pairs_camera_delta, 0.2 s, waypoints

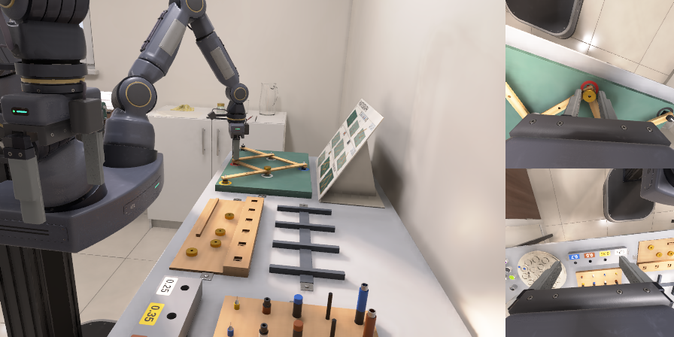R -225 28 445, -4 95 31, 14 -30 94, 110. L -63 -51 1332, -3 95 31, -14 -31 94, 31. Base. Camera 430, 4 -95 -31

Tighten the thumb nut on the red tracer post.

R: position x=+0 y=+0 z=+0 | L: position x=+0 y=+1 z=+0 rotation rx=+1.1 ry=-26.1 rz=-8.5 | base forward=+0 left=+0 turn_left=+0.0
